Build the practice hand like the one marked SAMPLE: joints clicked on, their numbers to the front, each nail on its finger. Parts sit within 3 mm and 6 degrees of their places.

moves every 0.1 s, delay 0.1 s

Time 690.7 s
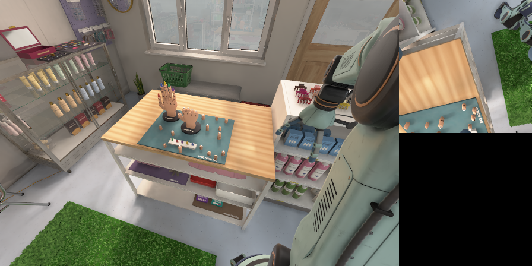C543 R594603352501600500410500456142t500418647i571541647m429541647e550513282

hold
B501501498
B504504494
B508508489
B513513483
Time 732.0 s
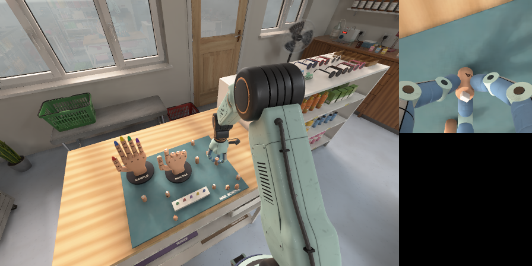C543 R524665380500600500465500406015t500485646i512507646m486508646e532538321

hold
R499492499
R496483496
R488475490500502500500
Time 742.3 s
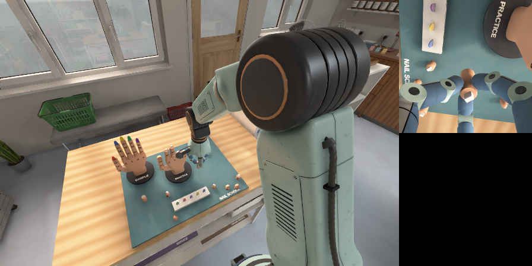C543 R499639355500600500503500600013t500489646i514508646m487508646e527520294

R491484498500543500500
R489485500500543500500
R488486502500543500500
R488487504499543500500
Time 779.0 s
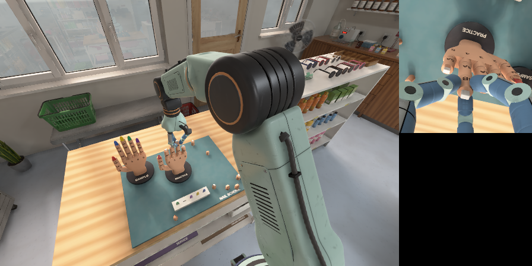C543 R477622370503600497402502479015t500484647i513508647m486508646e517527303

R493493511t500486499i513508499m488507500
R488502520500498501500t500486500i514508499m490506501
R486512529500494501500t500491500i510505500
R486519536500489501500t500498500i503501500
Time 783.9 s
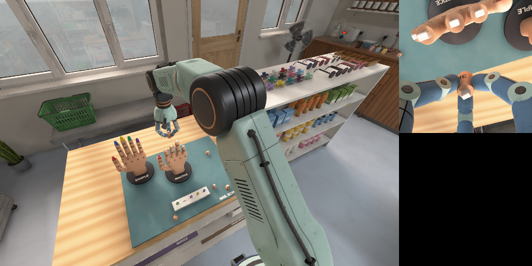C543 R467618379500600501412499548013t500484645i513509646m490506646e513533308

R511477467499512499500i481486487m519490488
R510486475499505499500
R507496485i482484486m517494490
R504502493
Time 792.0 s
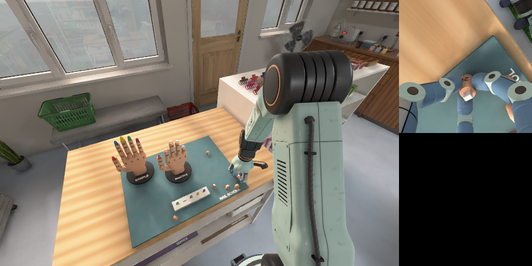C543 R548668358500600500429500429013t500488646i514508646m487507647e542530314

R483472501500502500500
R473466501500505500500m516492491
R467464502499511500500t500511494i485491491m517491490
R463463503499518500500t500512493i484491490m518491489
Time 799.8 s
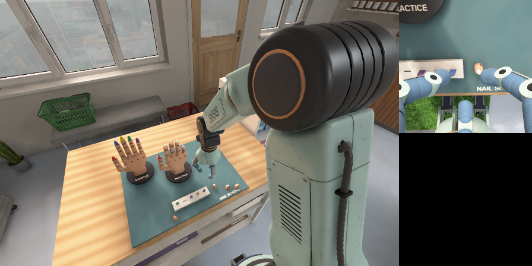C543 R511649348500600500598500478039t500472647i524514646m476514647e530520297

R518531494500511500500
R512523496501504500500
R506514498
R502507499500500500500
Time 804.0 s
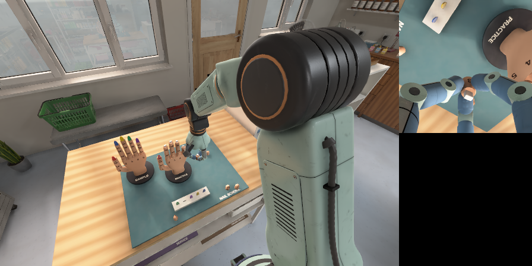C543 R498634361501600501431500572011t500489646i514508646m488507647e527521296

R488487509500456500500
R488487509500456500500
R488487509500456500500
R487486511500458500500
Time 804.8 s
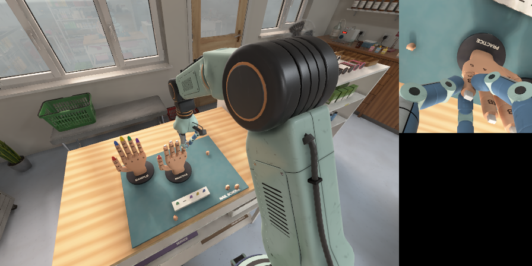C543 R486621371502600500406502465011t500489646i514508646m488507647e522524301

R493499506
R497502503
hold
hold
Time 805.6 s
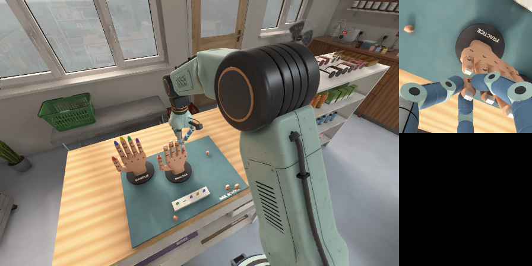C543 R483622373501600501408501460011t500489646i514508646m488507647e521526302

R501512500501498501500t500510495i485492491m517492490
R500511500
R500510500
R500509499
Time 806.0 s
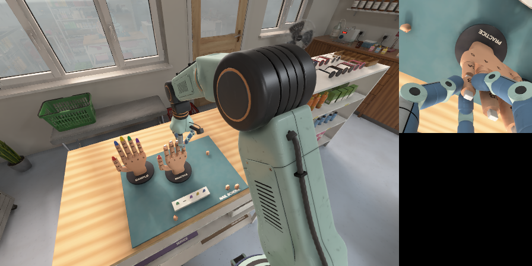C543 R483627373500600502409501458011t500489646i514508646m488507647e520527303

R500507500
R500504500
Rt500512494i482491490m519491489
Rt500514492i480490488m520490487
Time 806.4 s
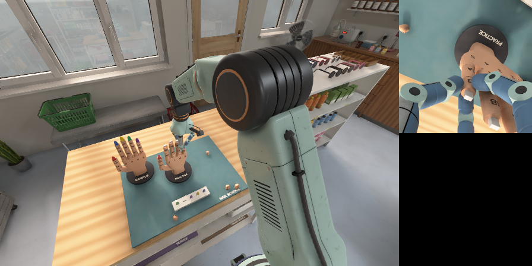C543 R483628373500600502409501458011t500489646i514508646m489507647e520527304

Rt500515491i478489486m522489485
Rt500518489i475486483m526486481
R500506500t500527482i465481471m535481469
R500508500t500528481i464480469m536480467
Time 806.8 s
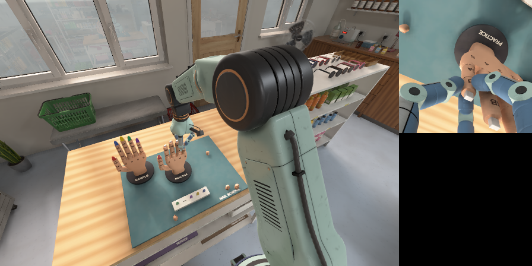C543 R483629373500600502409501458010t500490645i514508645m489507646e520527304

R500511500i464480469
R500513500m536481467
R500514500t500528479i465480470m535479467
R499515500
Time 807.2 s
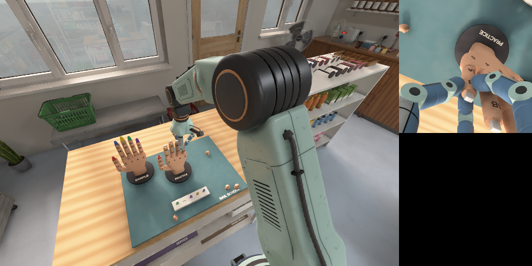C543 R483629374499600503409500458009t500491645i514508645m489506645e520527304

R499515500499500499500
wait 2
R500509500
R500504500
R500501500
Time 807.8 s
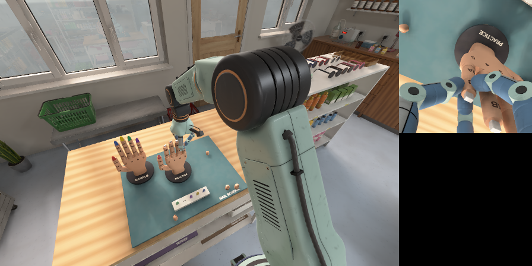C543 R483629373500600502409501458009t500490645i514508645m489506645e520527304

R500499500
R500499500
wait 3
R500500500t500522486i472484479m528484478
Rt500508496i489494495m511494494
R501493500t500499500i501500500m499500500
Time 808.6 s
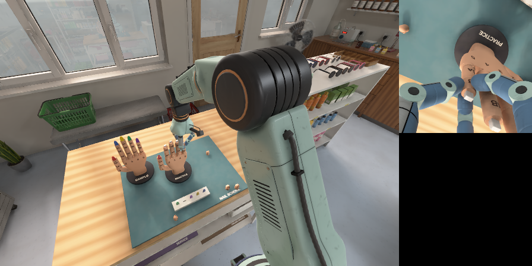C543 R483629373500600502409501458011t500490645i514508645m489506646e520527304

R504485500t500497500i502501500m498501500
R512483499t500496499i504502499m497502499
R521489498t500484501i511507500m488508500
R531500496i508505501m489507501
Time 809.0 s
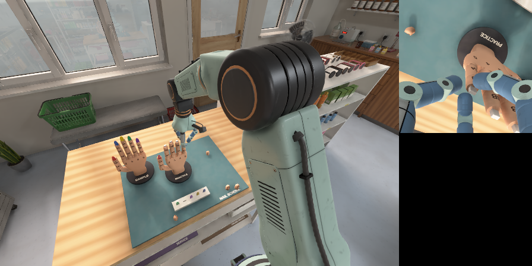C543 R488623373500600502409501458023t500483645i519511645m484509646e523524301

R539510494t500489501
R543518491500498500500
R545522489
R543524486499498499500
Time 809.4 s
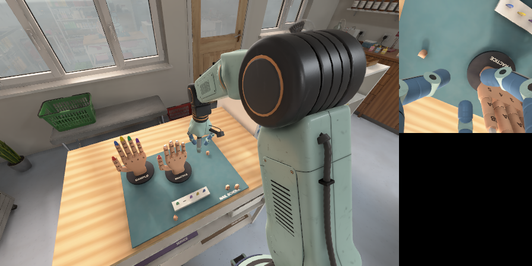C543 R506630369499600502410500457040t500472646i524514646m476514647e530521298

R541525484499497499500
R540527482
R539528480500498500500
R537528479499498500500
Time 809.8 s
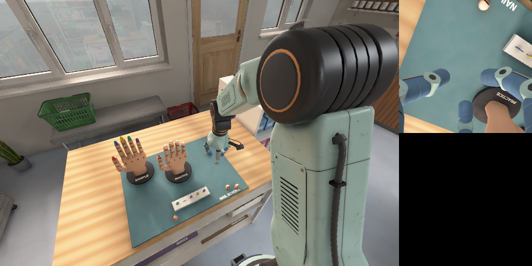C543 R524642361499600501412500453040t500472646i524514646m476514647e535520298

R535528478499498499500
R534530476500498499500
R531529475
R527526477500499499500
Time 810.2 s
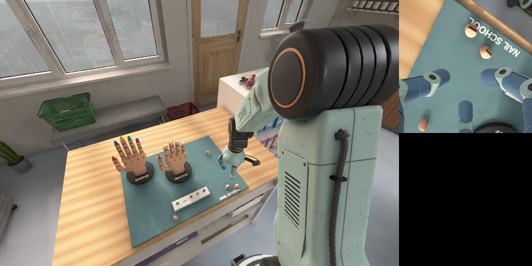C543 R538654351499600500413500451040t500472646i524514646m476514647e539521300

R519522482
R511517488
R505511495
R502506498
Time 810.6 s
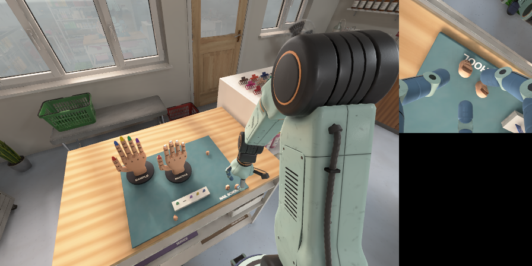C543 R544662345500600500413500450040t500472646i524514646m476514647e540523304

hold
hold
hold
hold
R501507500500499500500t500504500i497498500m504498500
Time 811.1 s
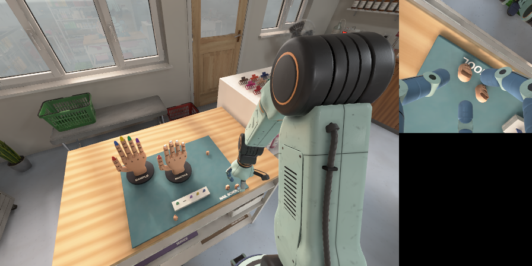C543 R544663345500600500413500450040t500472646i524514646m476514647e540523304

R501515500500498500500
R501519501t500504500i496498500m504498500
R501518501500499500500t500504500i496498500m504497500
R501513500t500504500m504497500
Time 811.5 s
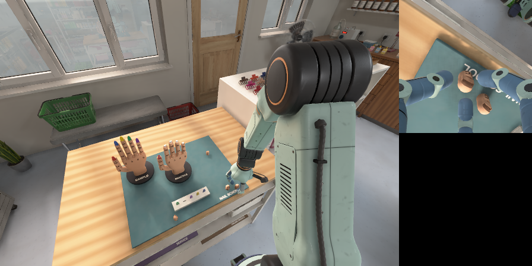C543 R544670345500600500414500449030t500477646i520511646m480511647e541527310

R500508499t500504500i496498500m504497500
R500504499t500504500m505498500
Rt500504500i496498500m505498500
Rt500504500i496498500m505498500
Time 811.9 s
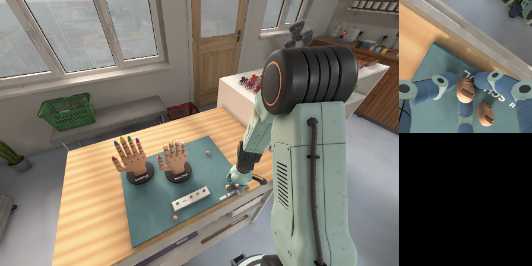C543 R545672345500600500414500448020t500482646i516509646m485509647e541529312

Rt500504501m505497500
Rt500500501i500499500m501499499
Rt500504498i494496497m507496496
R499499500t500509494i488493493m513493492
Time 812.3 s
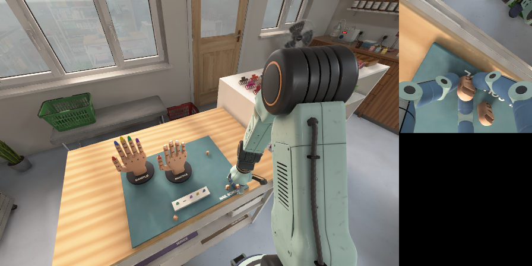C543 R545672345500600500414500448016t500483647i515508647m488507647e541529312

R498491501t500513493i484491490m516491490
R496480502i484492491
R489470503
R479464505i486492492
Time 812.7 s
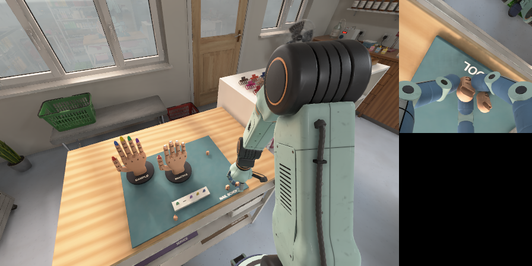C543 R542664346500600501414500449014t500485646i513508645m489507646e539524306

R471462508
R466462510
R464464511499501500500
R462465511
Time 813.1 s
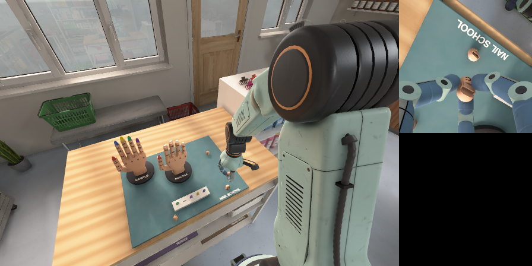C543 R528647350501600500414501449014t500485646i514508645m489507646e536518294

R461467511500501501500
R460467512500502501500
R460468512
R459469512
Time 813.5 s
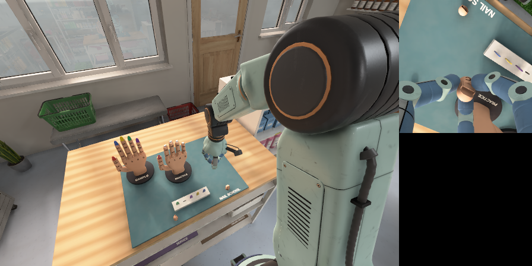C543 R511633355501600500413501451014t500485646i514508645m489507646e532517290

R458470512499501500500
R458471512
R458471512500502501500i486491492m514491492
R459472512
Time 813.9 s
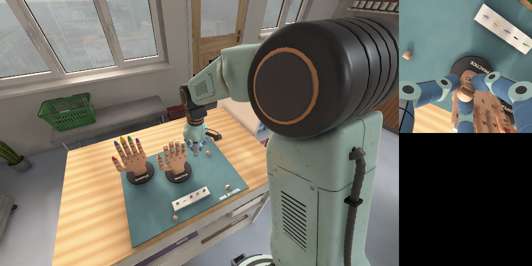C543 R493620360501600500412501453014t500485646i514508645m489507646e528518291

R458472513
R459474512500500500500
R465479510
R472485508
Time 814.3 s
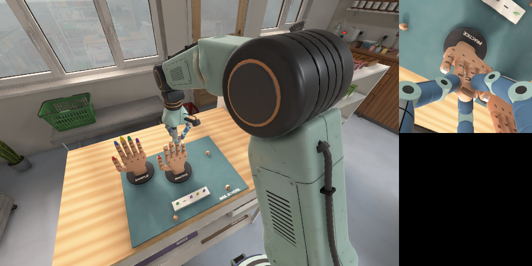C543 R476608365501600500411501454014t500485646i514508645m489507646e521522295

R482494505
R491501503
R497503501
hold
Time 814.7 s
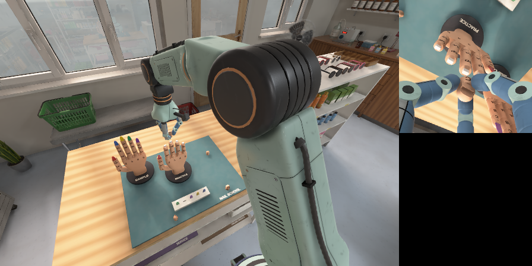C543 R471607367501600500411501454014t500485646i514508645m489507646e518524298

hold
R500505500501501500500
R499511500502501499500
R499513500
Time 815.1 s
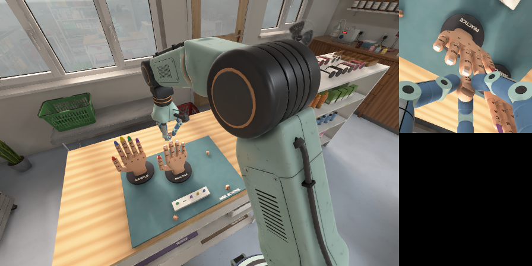C543 R471610367502600501411502454014t500485646i514508645m489507646e518524298

R499512501501501499500
R500511501
R500511500
R500509500
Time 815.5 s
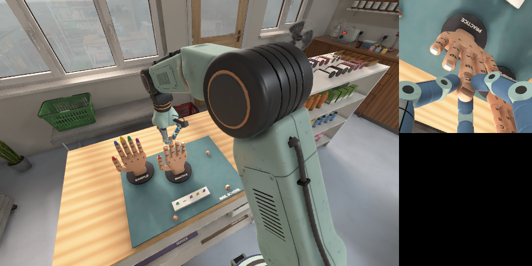C543 R470615367502600502411503455014t500485646i514508645m489507646e517525299

R500507500
R500504500
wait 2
R500505500t500520488i477486484m522487484
R500507500t500529480i467480471m533481471
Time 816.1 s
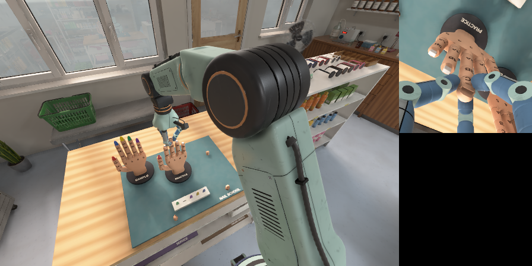C543 R470616367502600503411503455013t500485646i514508645m489506646e517525299

R500510500i466480471m533480470
R500511500
R500512500t500527482m533480469
R499513500
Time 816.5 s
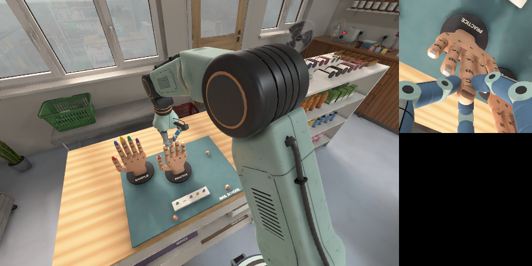C543 R470617368502600503411503455011t500486644i513508644m490506645e516525300

hold
hold
R500508500
R500504500
R499501500
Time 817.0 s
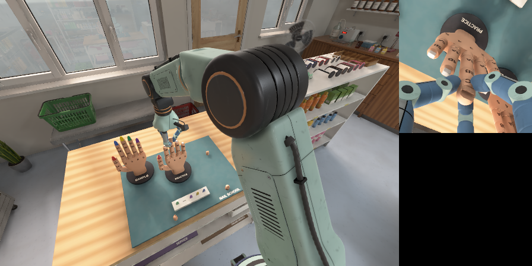C543 R470617368502600503411503455011t500486645i513507644m490506644e516526299

R499499500
R500499500
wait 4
R500499500
hold
hold
Rt500515492i481489488m519489487
Rt500499500i499500500m501500500
R501492501t500498500i502501500m498501500
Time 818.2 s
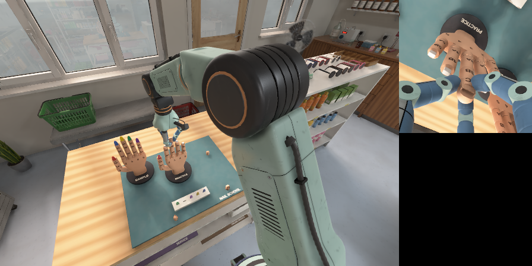C543 R471617367502600502411503455013t500485645i514508645m490507645e517525299

R503485502t500497500i503502500m497501500
R511486505t500490500i508504500m489506500
R520493507500502500500t500490501i509505500m487507500
R530503509500506500500i507504501m490505501
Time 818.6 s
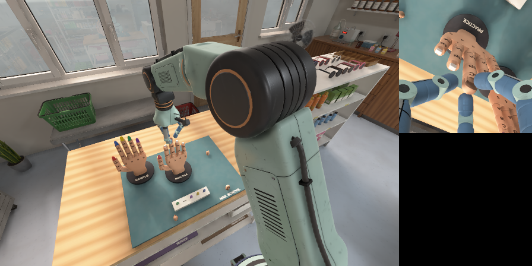C543 R474612369502600502411503455028t500477645i520511645m483510646e519524298

R537512509500512500500t500497501i503502501
R541520506500519500500t500498501
R543525502500524500500
R543528498500527501500
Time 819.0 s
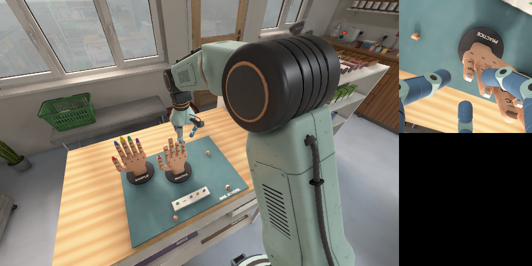C543 R490618372502600502403503476040t500472646i525514646m475514646e525522298

R541530494500528501500
R539531490500528500500
R537532487500527500500
R535533483500527500500
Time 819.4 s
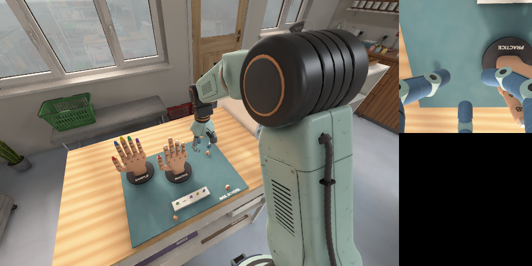C543 R508631368501600501402501518040t500472647i524514646m475514646e530521298

R533532480500527501500
R532532477500528501500
R530533474499527500500
R527532471499523500500
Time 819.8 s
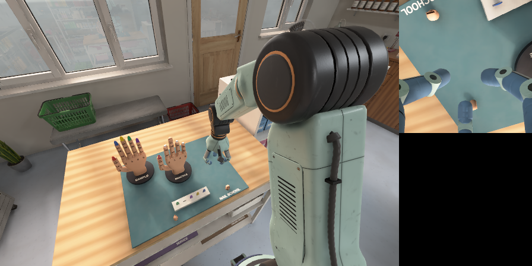C543 R522646359500600501417499556040t500472647i524514646m475514646e534521299

R523530471500517500500
R518526474500509499500
R513522478500504499500
R508516486
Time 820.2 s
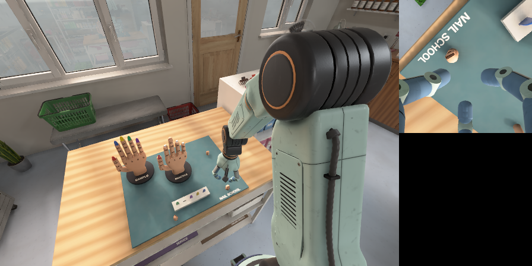C543 R531658347500600500431500572040t500472647i524514646m475514646e535522302

R503511494
R501506498
hold
hold
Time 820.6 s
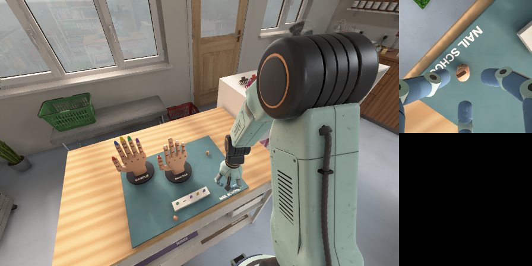C543 R533662345500600501432500573040t500472647i524514646m475514646e535523303

R501507500500501500500t500505500i496498500m504498500
R502515499
R502519500500501500500t500505500i496498500m504498500
R501518500t500505500i496498500m504498500
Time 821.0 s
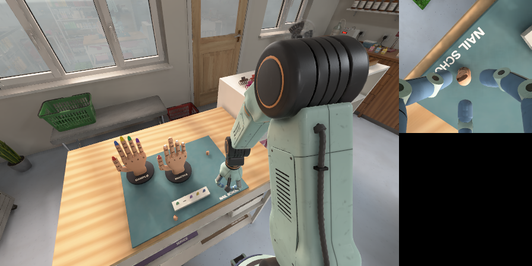C543 R533667344500600500432500574033t500476647i521512647m478512647e535526308

R500513500t500505500i496498500m504498500
R500508500t500505500i496497500m504498500
R500504500t500505500i496497500m504498500
Rt500505500i496497500m504498500
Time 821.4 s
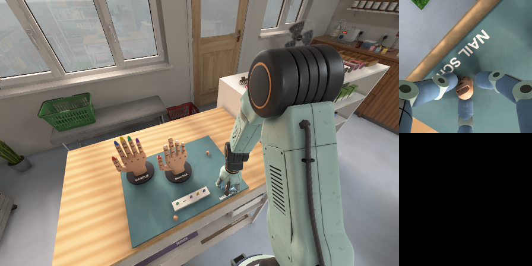C543 R533672344500600501433500574022t500482647i517510647m483510647e534529311

Rt500505500i496498500m504497500
Rt500505500i495498500m504497500
Rt500502499i497498499m503498499
Rt500507496i491495495m509495495
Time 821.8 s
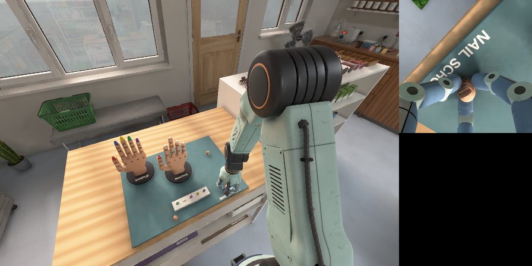C543 R533672344500600501433500574015t500487648i514508647m485508648e534529311

R500499500t500511494i485491491m515492491
R500490500t500513493i484491490m517491490
R499478500m516491490
R496465501
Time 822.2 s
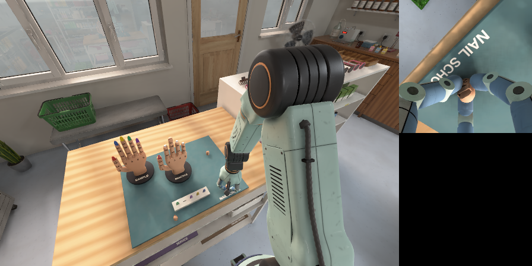C543 R533669344500600501433500574013t500488646i513507646m486508646e535526307

R493456502
R487451504499499500500
R481451505499498500500
R475453507499497500500
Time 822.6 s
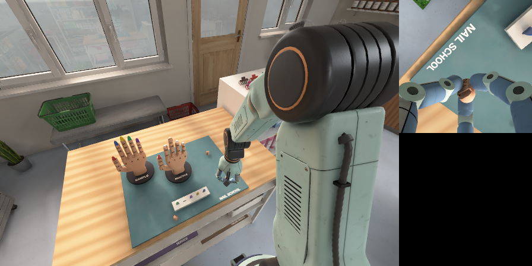C543 R529650346500600500432500573012t500488646i513507646m487508646e536517292

R470455508499496500500
R466459510500495500500
R463462511500496500500
R460465511499496500500
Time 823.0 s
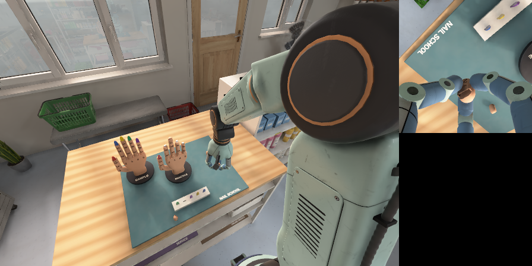C543 R516630350501600501428500569012t500488646i513507646m487508646e535514283

R457468512499496500500
R456471513499496501500
R455474513500496501500i484493491
R453476513500496500500
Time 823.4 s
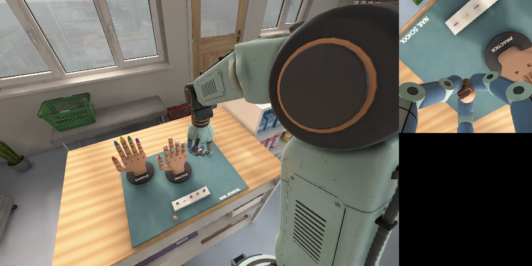C543 R497616355501600500424501565012t500488646i513507646m487508646e530516286

R452479513500496500500
R452483514500497501500
R453487514
R461497511
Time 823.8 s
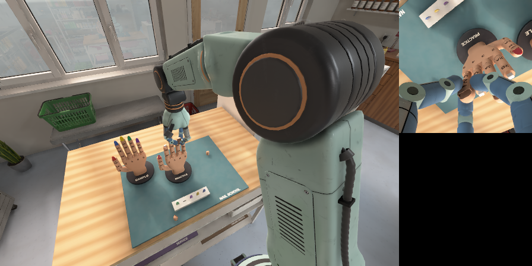C543 R476608361502600500421502561012t500488646i513507646m486508646e521521293

R470505508
R483509504
R494510502
hold
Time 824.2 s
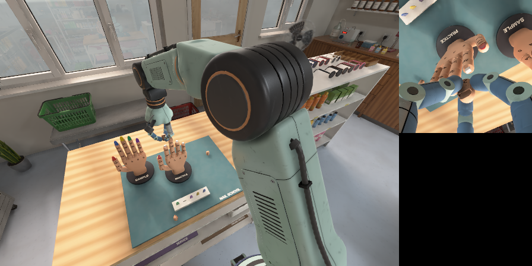C543 R466610364501600500421501561012t500488646i513507646m486508646e516525298

R501502500
hold
hold
R500506500500500499500
